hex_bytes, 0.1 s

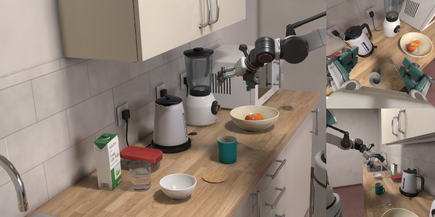R 250 506 1845, -37 65 66, 93 27 26, 120. Camera 815, -2 31 95, 100 6 0

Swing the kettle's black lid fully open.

7AD81F852800800800004
